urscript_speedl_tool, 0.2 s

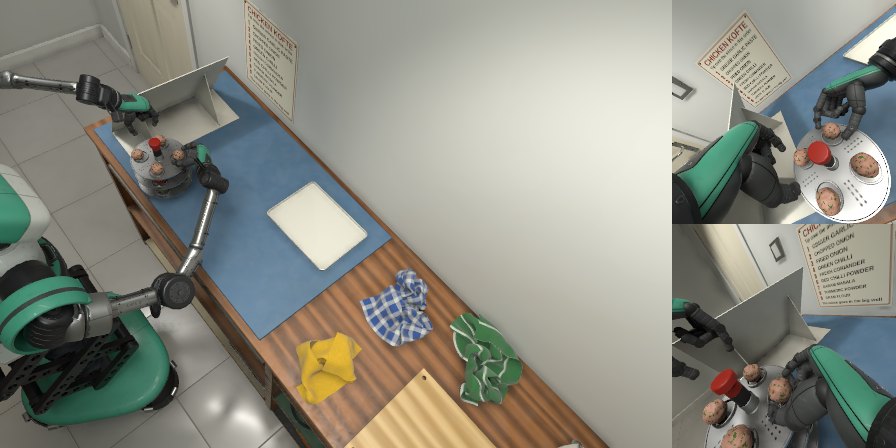R -348 1197 937, -84 47 27, 30 0 95, 30, tips 15 16 124, 15 78 126, 6 43 74, -10 40 66, -21 39 59. L -448 1118 972, 1 100 0, -74 0 -67, 32, tips 15 -14 124, 15 -79 126, 6 -43 75, -10 -40 66, -21 -39 59. Base. Camera 1354, 11 85 51, 99 -13 0

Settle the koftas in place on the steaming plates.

speedl(in_tool([0.000, 0.000, 0.000, 0.00, 0.00, 0.00]), a=5) # right
rq_move(177) # right
set_thumb([0.000, 0.000, 0.000]) # right
set_index([0.000, 0.000, 0.000]) # right
set_middle([0.000, 0.000, 0.000]) # right
set_ring([0.000, 0.000, 0.000]) # right
set_little([0.000, 0.000, 0.000]) # right
speedl(in_tool([0.001, 0.035, -0.002, 0.01, 0.01, -0.54]), a=5) # left
rq_move(168) # left
set_thumb([0.000, 0.000, 0.000]) # left
set_index([0.000, 0.000, 0.000]) # left
set_middle([0.000, 0.000, 0.000]) # left
set_ring([0.000, 0.000, 0.000]) # left
set_little([0.000, 0.000, 0.000]) # left
set_base([0.000, 0.000, 0.00])
